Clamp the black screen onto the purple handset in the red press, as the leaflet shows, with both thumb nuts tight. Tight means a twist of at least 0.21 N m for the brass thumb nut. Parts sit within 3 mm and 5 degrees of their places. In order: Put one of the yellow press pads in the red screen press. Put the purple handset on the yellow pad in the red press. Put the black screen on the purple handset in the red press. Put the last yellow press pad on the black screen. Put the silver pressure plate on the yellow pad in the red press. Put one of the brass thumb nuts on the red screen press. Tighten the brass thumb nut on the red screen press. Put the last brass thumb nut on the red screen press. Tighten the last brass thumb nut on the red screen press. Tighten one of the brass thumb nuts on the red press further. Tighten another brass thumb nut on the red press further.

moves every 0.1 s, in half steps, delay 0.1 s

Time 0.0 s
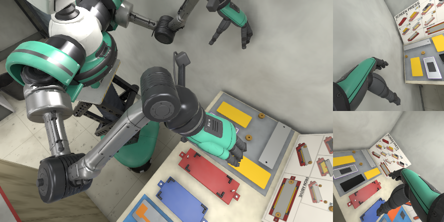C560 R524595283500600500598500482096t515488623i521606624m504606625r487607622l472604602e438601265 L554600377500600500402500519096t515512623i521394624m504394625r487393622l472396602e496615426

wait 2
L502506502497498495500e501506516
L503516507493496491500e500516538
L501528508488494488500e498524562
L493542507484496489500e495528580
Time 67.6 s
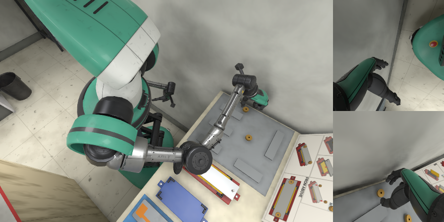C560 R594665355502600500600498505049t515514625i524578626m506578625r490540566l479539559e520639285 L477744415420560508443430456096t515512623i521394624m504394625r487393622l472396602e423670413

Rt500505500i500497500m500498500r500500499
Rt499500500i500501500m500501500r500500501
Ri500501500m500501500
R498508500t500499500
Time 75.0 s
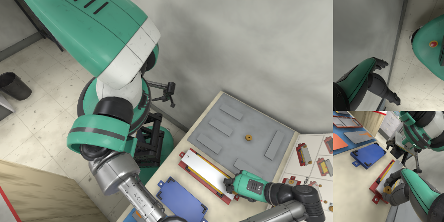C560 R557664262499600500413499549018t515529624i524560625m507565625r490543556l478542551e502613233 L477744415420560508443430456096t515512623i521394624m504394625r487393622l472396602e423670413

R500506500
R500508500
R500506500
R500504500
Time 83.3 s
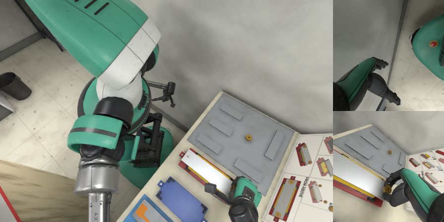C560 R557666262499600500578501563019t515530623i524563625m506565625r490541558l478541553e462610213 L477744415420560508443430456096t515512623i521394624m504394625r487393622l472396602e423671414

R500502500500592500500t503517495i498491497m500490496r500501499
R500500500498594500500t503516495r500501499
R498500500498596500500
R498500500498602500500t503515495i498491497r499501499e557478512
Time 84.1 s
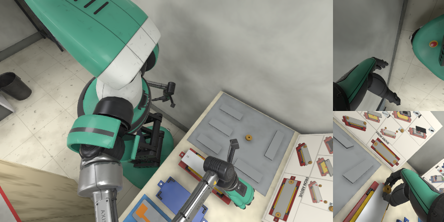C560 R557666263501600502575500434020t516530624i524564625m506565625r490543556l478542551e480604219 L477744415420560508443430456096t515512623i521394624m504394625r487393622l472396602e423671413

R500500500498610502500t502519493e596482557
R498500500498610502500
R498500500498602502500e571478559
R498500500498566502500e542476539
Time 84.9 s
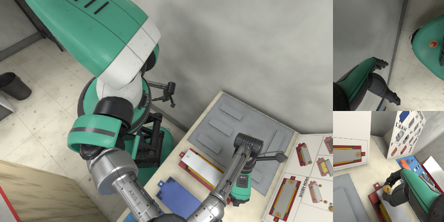C560 R558666263501600500486500401019t517530624i524563625m506564625r490543556l478542551e500599232 L477744415420560508443430456096t515512623i521394624m504394625r487393622l472396602e423670413

R498500500500484502500t500505499i499497499m500497499
R498500500500464500500t500499500i500501500m500501500
R498500500502434500500t500499500i500501500m500502500e461492469
R498500500502408500500t499499500i500502500m500502500
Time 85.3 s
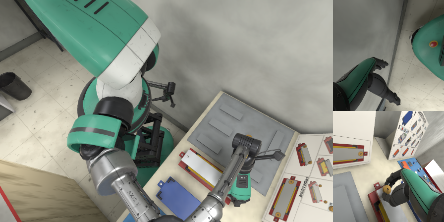C560 R557666263500600500503500400022t517528624i524565625m506565625r490543556l478542551e496599229 L477744415420560508443430456096t515512623i521394624m504394625r487393622l472396602e423671414

R498498500500394500500t499498500i500502500m500502500
R498498500500392498500t499495500i500505500m500505500r500499501l500499501e408514446
R500498500500392498500t499495500i500505500m500505500r500499502l500499504
R500498502500390498500r500500505l500499503
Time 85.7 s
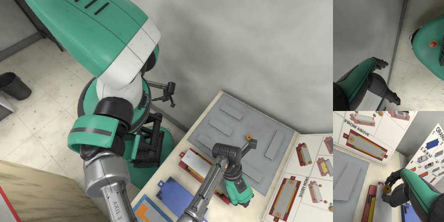C560 R557666262499600500569501427030t516524624i524569625m506570625r490542556l478541552e479601219 L477744415420560508443430456096t515512623i521394624m504394625r487393622l472396602e423671414

R498500500500390498500r500499504l501499506
R498498500502392498500t499499500i500501500r500498507l501499504
R500498498502398498500r500499505l501499504
R502498498502406498500r500499504
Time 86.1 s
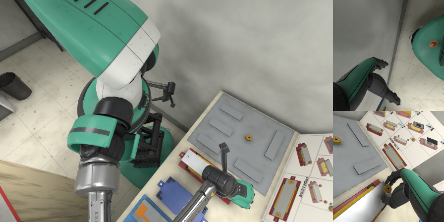C560 R557666263499600500600501495035t516522624i524572625m506572625r490540563l479539558e463608213 L477744415420560508443430456096t515512623i521394624m504394625r487393622l472396602e423671414

R502498498502410498500e485504495
R502496498502410498500
R501496496502408498500
R501500496502404498500
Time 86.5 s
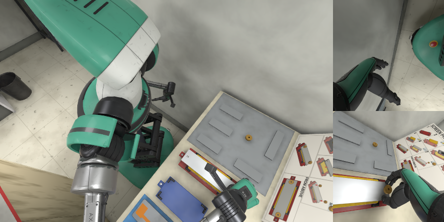C560 R557666263499600500583501556036t515522624i524572625m506572625r490540566l479539559e463608213 L477744415420560508443430456096t515512623i521394624m504394625r487393622l472396602e423670414

R502498498502398498500
R502498500502394498500
R502498500502392500500
R502498500502392500500
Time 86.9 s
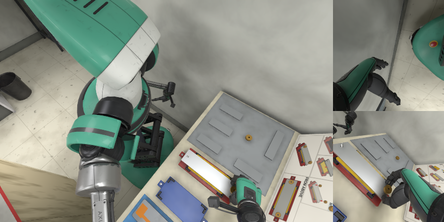C560 R557666262500600500526500597036t515522624i524572625m506572625r490540566l479539559e476608217 L477744415420560508443430456096t515512623i521394624m504394625r487393622l472396602e423670413

R502498500500392500500e594492544
R500498500500392500500
R502496500500392502500
R502498500500392502500e577490560
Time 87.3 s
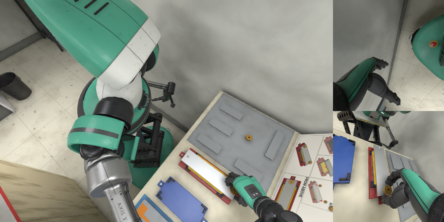C560 R557666262501600501452500588036t515522624i524572625m506572625r490540566l479539559e494607226 L477744415420560508443430456096t515512623i521394624m504394625r487393622l472396602e423671414

R502500500498402502500
R500498500498440502500
R498500500498476502500
hold
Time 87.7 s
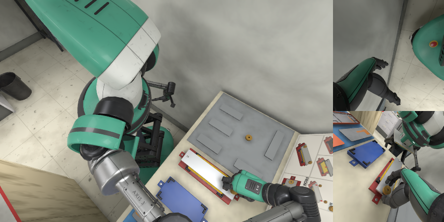C560 R557666262500600501413499550036t515522624i524572625m506572625r490540566l479539559e502606233 L477744415420560508443430456096t515512623i521394624m504394625r487393622l472396602e423671414

hold
R502498502498504500500t500502500i500497500m500497500
R504498503500510500500t500508500i500492500m500492500
R502498502500518500500t500503500i500499500m500499500
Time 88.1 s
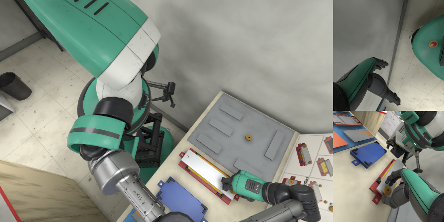C560 R557666262500600500414500550033t515523624i524571625m506570625r490540566l479539559e502606233 L477744415420560508443430456096t515512623i521394624m504394625r487393622l472396602e423671414

R500500500500530500500t501514497i499494498m500494498r500501498l500500499e486496488
R498500500500552500500t500498500i500496500m500497500r500500501l500500501
R498498500500574500500i500497501l500500501
R498498500500592500500t501501500i500502500m500501500e433502450
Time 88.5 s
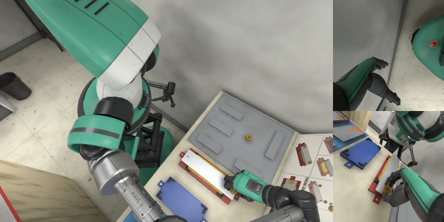C560 R558666262500600500431500572024t514527624i524565625m506565625r491540565l479539559e497606229 L477744415420560508443430456096t515512623i521394624m504394625r487393622l472396602e423671414

R498500500500604498500t502516496i499496498m500495497r500501498l500500498
R498500500500610498500t503529490i498489496m499489495r500500497l501500497e408502446
R498500500500610500500t504532487i498486495m499486494
R498498502500610500500i498487496r500500497l501501497e407502462
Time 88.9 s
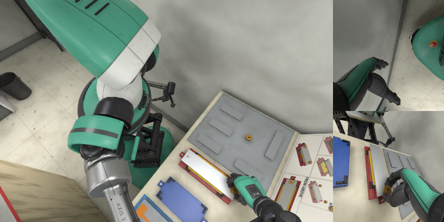C560 R558666262500600499497501600020t514530623i523564624m506564624r491540564l479539558e480606219 L477744415420560508443430456096t515512623i521394624m504394625r487393622l472396602e423671414

R497498504500610498500t504530488i498486495m500485494
R499498504501604496500r500500497l500500498
R499500504502596498500t504529488r499500497l500500498
R499500504500592498500t505528489i499487496m499486495l500500498
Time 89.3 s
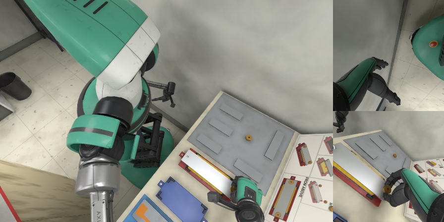C560 R557666262499600499565501576019t514530623i523564624m507564624r491540561l479540555e464608214 L477744415420560508443430456096t515512623i521394624m504394625r487393622l472396602e423670413

R499500504500590498500t505527490i499488497m499487495r500501497l500501498
R500500502500590498500t505526490i498489497l500501498
R500500502500592500500t505525491i498490497m500488495r500501498
R502500502498594500500t504522492i498490497m500489496l500501499
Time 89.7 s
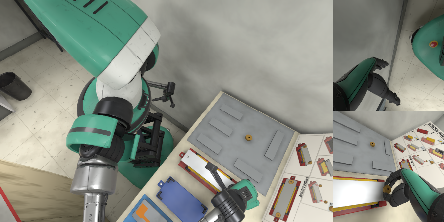C560 R557666262500600501598500522019t515530623i524564625m506564624r490541558l479541552e461609213 L477744415420560508443430456096t515512623i521394624m504394625r487393622l472396602e423670413

R502500502498600500500t503521493r499501499l500501499
R502500502498606500500i498491497m499490496
R502500502498610500500t503520493r500501499
R502500502498610500500r500502499
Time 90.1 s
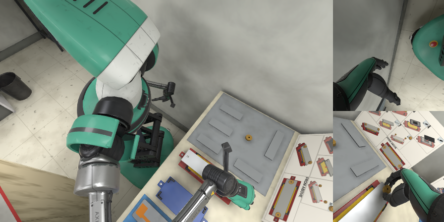C560 R557666263500600501588501453020t515530623i523564625m506564624r490542557l478542551e475605217 L477744415420560508443430456096t515512623i521394624m504394625r487393622l472396602e423670413

R502500502498610500500i499491497e605472552
R502500500498612502500
R502498500498612502500t503522493i499490497e589486560
R502500500498608502500e574486557
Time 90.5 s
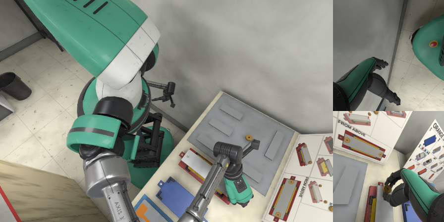C560 R557666263501600501529501404019t515530623i523564625m505564624r490543556l478542551e494602227 L477744415420560508443430456096t515512623i521394624m504394625r487393622l472396602e423670413

R502498500498574502500e548482542
R500498500498534502500
hold
hold
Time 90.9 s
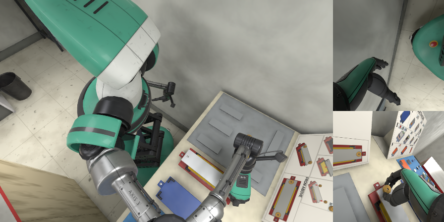C560 R558666263500600500487500401019t515530624i524564625m505564624r490543556l478542551e500600233 L477744415420560508443430456096t515512623i521394624m504394625r487393622l472396602e423670414

R500500500500484500500t503518494i499491498m500491497
R500500500500464500500t501508498i499496499m500496499
R500500498502434500500t500499500i500500499m500501500
R502500498502410500500t499499500i500501500e440496456
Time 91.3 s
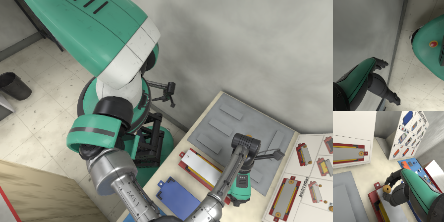C560 R558666263500600500503500400020t515530624i524565625m505565625r490543556l478542551e496599229 L477744415420560508443430456096t515512623i521394624m504394625r487393622l472396602e423670413

R500500500500396500500t499499500i500502500m500502500
R498500500500394498500t499499500i500503501m500502500
R498500500500392498500t499496500i500505500m500504500e403524447
R498500500500392500500t500493500m501506500r500499502l500500503
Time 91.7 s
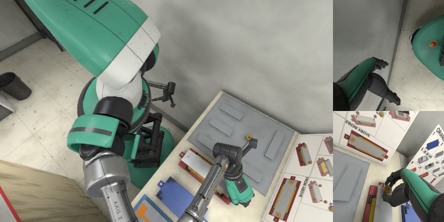C560 R558666263500600500569500428026t515527624i524568625m505567625r490543556l478542551e479602219 L477744415420560508443430456096t515512623i521394624m504394625r487393622l472396602e423670413

R498500500500392500500t500495500i500503500m501504500r500498506l500499504
R498500500502394500500r500498504l501498506
R500500500502400498500r500498506l500499503
R500500498502406498500i500501500r500499505
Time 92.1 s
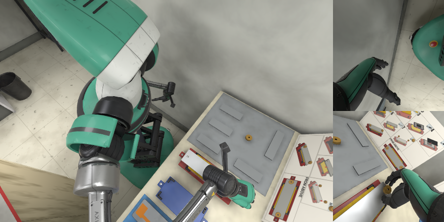C560 R557666263499600499600501495035t515521624i524571625m506572625r490541561l478540556e463608214 L477744415420560508443430456096t515512623i521394624m504394625r487393622l472396602e423670413

R500500498504410501500l500500502
R500498498504410501500
R500498498502410500500r500500501
R500500498502406500500
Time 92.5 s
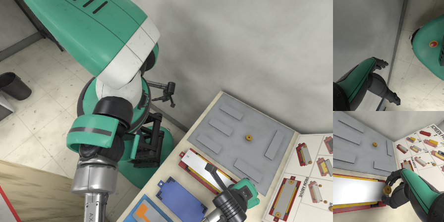C560 R557666263500600499583501556036t515521624i524572625m506572625r490540565l478540558e463609213 L477744415420560508443430456096t515512623i521394624m504394625r487393622l472396602e423670413

R500498500504400501500l501499501
R500498502504394501500
R500498502502392500500e588488529
R502500500502392502500
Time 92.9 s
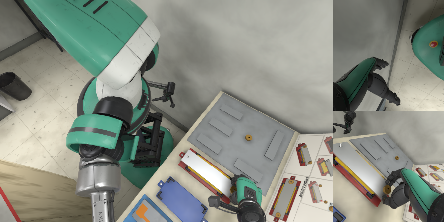C560 R557666262501600500526500597036t515521624i524572625m506572625r490540566l479539559e476608217 L477744415420560508443430456096t515512623i521394624m504394625r487393622l472396602e423670413

R502498500502392502500
R500500502500392502500
R500498502500392502500e582496554
R500498502500392502500e579484560
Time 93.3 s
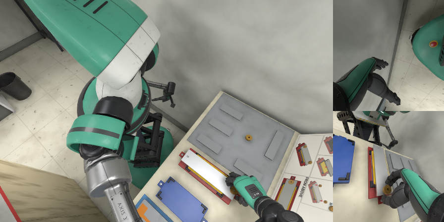C560 R557666262501600500452500588036t515521624i524572625m506572625r490540566l479539559e494607226 L477744415420560508443430456096t515512623i521394624m504394625r487393622l472396602e423670414

R500498500500402502500
R500496500498438502500
hold
hold
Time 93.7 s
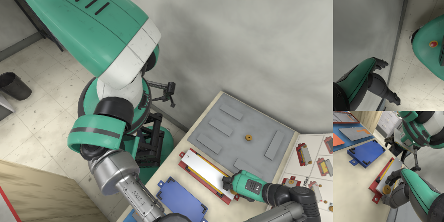C560 R558666262501600501413500549036t515521624i524572625m506572625r490540566l479539559e502606233 L477744415420560508443430456096t515512623i521394624m504394625r487393622l472396602e423671414

hold
R500500502500504502500t500503500i500498500m500498500
R500500502500508500500t500508500i500492500m500492500
R500500502500518500500t500503500i500499500m500499500
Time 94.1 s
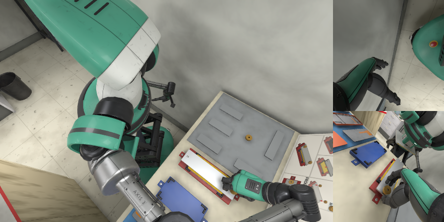C560 R557666262500600500414500550033t515523624i524571625m506571625r490540566l479539559e502606233 L477744415420560508443430456096t515512623i521394624m504394625r487393622l472396602e423671414

R498498500500530500500t501514497i499494499m500494498r500500498l500500499
R498498500500552500500t500499500i500497500m500497500r500500501l500500501e472498475
R498500500500574500500m500497501r500500501l500500501
R498500502500592500500i500497501m500503502r500500501
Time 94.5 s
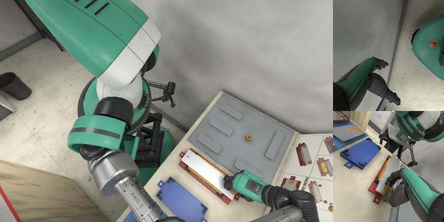C560 R558666262500600500431500572024t514526624i523565625m506565624r490540566l479539559e497606228 L477744415420560508443430456096t515512623i521394624m504394625r487393622l472396602e423671414

R498500500500604500500t501509498i500497499m500498499r500500499l500500499e419498448
R498498500500610498500t503523493i499491497m500490496r500500497l500500497
R498498500500612498500t504534487i498485494m499484493l501500497
R498500502502610498500r500500497
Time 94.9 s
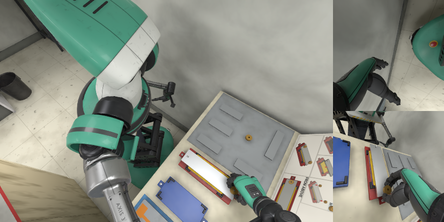C560 R557666262500600499497501600020t514529623i524563625m506565625r490540565l479539558e479607218 L477744415420560508443430456096t515512623i521394624m504394625r487393622l472396602e423670413

R500498502502608498500i497485494m499484493r500500497l501501497
R499498504500604498500t505528489i497486495m500485494r500500497
R502498502500598498500t505526490i498487495m500486494r500500497l500500498
R502500502500592498500t505524491i498488496m500488495r500500497l500500498e459502491
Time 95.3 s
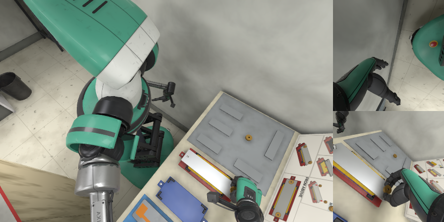C560 R557666262499600500566501575019t514530623i523563624m506564625r490540561l479540555e464609214 L477744415420560508443430456096t515512623i521394624m504394625r487393622l472396602e423670413

R502500502500588500500t504523493i498489497m500489496l500500498
R500500502500588500500t503521493i498490497r500501497l500501498
R500500502500592500500t503520493m500490496l500501498
R500500500498596500500t503518494i498491497m500491496
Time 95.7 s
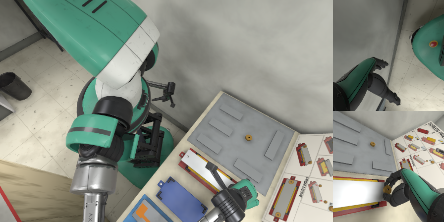C560 R557666263499600501597500522019t514530624i524563625m506565625r490540558l479540552e461609213 L477744415420560508443430456096t515512623i521394624m504394625r487393622l472396602e423670413

R502500500498600500500t504517495r499501499l500501499
R502500500498606500500i498491497
R502500500498610500500t503517495m500491497r500502499e594468530
R500500500498610502500
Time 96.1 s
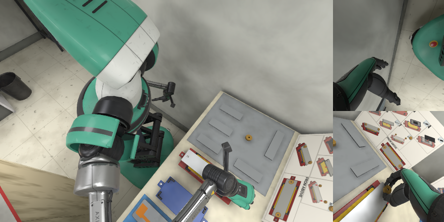C560 R557666263500600501588500453020t514529624i523563625m506565625r490541557l478542551e475605217 L477744415420560508443430456096t515512623i521394624m504394625r487393622l472396602e423670413

R500498500498610502500t503519494e603468552
R500500500498610502500e598472559
R500500500498610502500
R498500500499608504500e576496557
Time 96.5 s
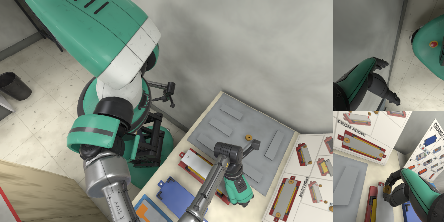C560 R558666263501600501530500405020t514529624i523563625m506565625r490543556l478542551e493600227 L477744415420560508443430456096t515512623i521394624m504394625r487393622l472396602e423670414

R498498502499576504500
R498498502499534504500
Rt503517495
R498498502500500500500t502512496i499494498m500493497
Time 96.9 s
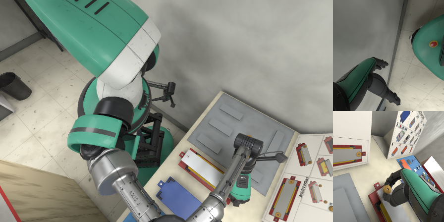C560 R558666262500600500486500401020t514529624i523563625m506565625r490543556l478542551e500600232 L477744415420560508443430456096t515512623i521394624m504394625r487393622l472396602e423671414

Rt502513496i499493498
Ri499493498
R500498500500488500500t500505499i499497499m500497499e494492497
R500498500500470500500t500499500i499500500m499500500
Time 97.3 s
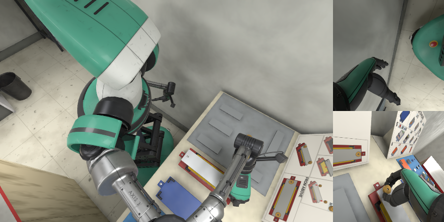C560 R558666263500600500487500401020t515529624i524564625m507565625r490543556l478542551e499599232 L477744415420560508443430456096t515512623i521394624m504394625r487393622l472396602e423671414

R500498500500442500500t500499500i500501500m500501500
R500500500500414500500t500498500i500502500m500502500e448496461
R500500500500398500500t500498500i500502500m501502500
R498500500500394500500t499496500i500504500m500504500
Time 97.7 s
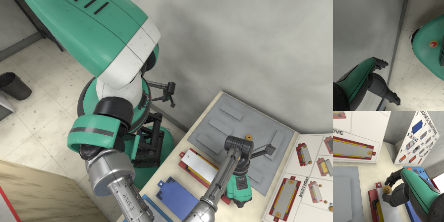C560 R558666263500600500534500406025t515527624i524566625m506567625r490543556l478542551e489599225 L477744415420560508443430456096t515512623i521394624m504394625r487393622l472396602e423670414

R498500500500394500500t500495500i500505500m500505500r500498503l501498503e406524446
R498500500502394500500r500498506l501498506
R498500500502394498500i500503500r500499504l500499504
R498502500502394498500r500500502l500499502
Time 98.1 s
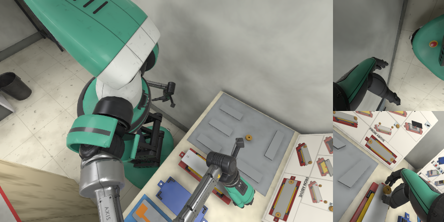C560 R558666263499600500589501454035t515522624i524571625m506572625r490541560l479540555e471605216 L477744415420560508443430456096t515512623i521394624m504394625r487393622l472396602e423670413

R498500500502398498500r500500502l500500502
R500500498502402498500
R500500498502408498500l500500502
R500500498502410500500r500500502l500500502e500496500 Le500502500
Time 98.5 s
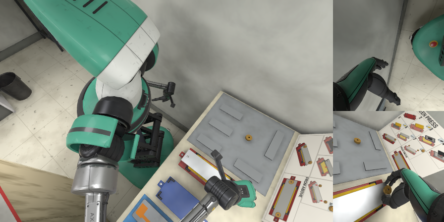C560 R557666263500600499597501524036t515521624i524572625m506572625r490541563l479539557e461609213 L477744415420560508443430456096t515512623i521394624m504394625r487393622l472396602e423670413

R500498498502410500500
R502498498502406500500r500500502
R500500500502402500500r500500502
R500500500502396500500
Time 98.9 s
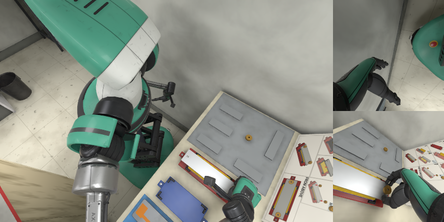C560 R557666262500600499563501578036t515521624i524572625m506572625r490541565l478539559e468607215 L477744415420560508443430456096t515512623i521394624m504394625r487393622l472396602e423670413

R500498500502394500500
R500498500502394502500
R500498500502394502500
R500500502502392502500
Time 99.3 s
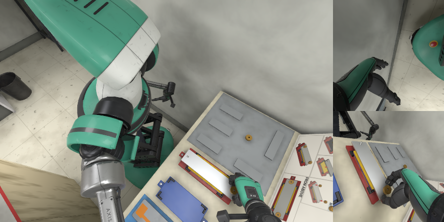C560 R557666262501600499494501600036t515521624i524572625m506572625r490541566l478539559e484607221 L477744415420560508443430456096t515512623i521394624m504394625r487393622l472396602e423670413

R500500502500392502500e588494555
R500500502500392502500
R502496500498400502500e566486556
R500498500497436504500
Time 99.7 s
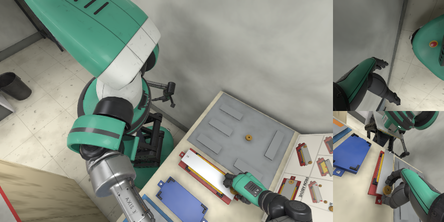C560 R557666263501600501427500568036t515521624i524572625m506572625r490541566l478539559e500606231 L477744415420560508443430456096t515512623i521394624m504394625r487393622l472396602e423671413

R500498498498474502500
hold
hold
R500500500500504502500t500502500i500498500m500497500
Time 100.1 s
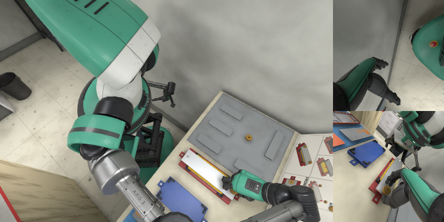C560 R557666262500600500415500552036t515521624i524572625m506572625r490541566l478539559e502606233 L477744415420560508443430456096t515512623i521394624m504394625r487393622l472396602e423671413

R500500502500510502500t500507500i500492500m500495500
R498498500500518500500t500510500i500490500m500495500
R498498500498530500500t500503500i500496500m500495500
R498498500500552500500t500497500i500497500m500495500e472496475
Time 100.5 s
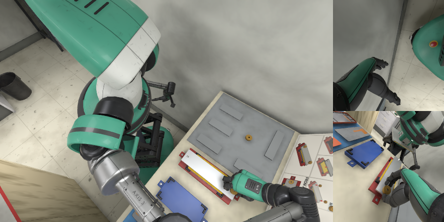C560 R557666262500600500420500560024t515527624i524564625m506567625r490541566l478539559e500606231 L477744415420560508443430456096t515512623i521394624m504394625r487393622l472396602e423671414

R498500502500574500500t501505499i500497499m500498499
R498500500500592498500t502519495i499491498m500494497r500500498l501500498
R500500500500604498500t503532489i498486495m499488494r500500497e419500448
R498498500500608500500t505533487i497485495m499486494l501500497
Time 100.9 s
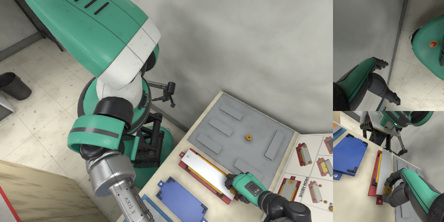C560 R557667262500600499462501593020t514528624i524562625m506564624r491541565l479539558e488606223 L477744415420560508443430456096t515512623i521394624m504394625r487393622l472396602e423670413

R498498502500610500500t505530488r499500497
R500500502500610498500t505528490r499500497l500500498
R500500502500608498500t505525491i498486495m500488495l500500498
R500500502500602498500t505522493i499488496m500490496r500500497l500500498
